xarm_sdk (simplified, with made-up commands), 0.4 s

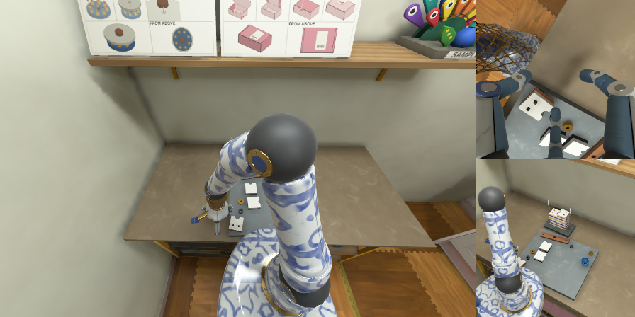R 268 244 85, -4 8 -100, 100 9 -4, 82, tips 0 -49 146, 43 24 146, -42 24 147. Base. Camera 18 152 776, 66 1 -75, 1 -100 0
arm.set_servo_cartesian([268.4, 244.1, 84.6, -177.9, -4.6, 95.0])
arm.set_gripper_position(489)
arm.move_thumb(0.0, -48.7, 146.5)
arm.move_index(42.6, 24.2, 146.5)
arm.move_middle(-42.3, 24.4, 146.6)
base.move(0.0, 0.0, 0.0)

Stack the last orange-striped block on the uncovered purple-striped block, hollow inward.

arm.set_servo_cartesian([268.6, 244.4, 84.6, -177.9, -4.6, 95.0])
arm.set_gripper_position(492)
arm.move_index(42.8, 24.2, 146.5)
arm.move_middle(-42.6, 24.7, 146.7)
base.move(0.9, -32.4, 0.0)
